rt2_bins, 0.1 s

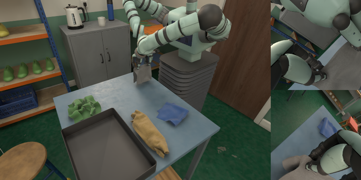R 394 19 132, 0 -3 -100, 0 100 -3, 0, tips 12 31 105, 17 44 106, 5 44 106. L 476 19 133, 0 -3 -100, 0 100 -3, 0, tips 13 -31 105, 18 -42 105, 2 -40 105. Base. Camera 912 711 576, -42 -68 -60, -85 53 -1

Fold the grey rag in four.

0 127 129 128 125 128 128 255 128 128 128 128 128 128 128 128 128 127 129 128 125 127 128 255 128 128 128 128 128 128 128 128 128 128 128 128
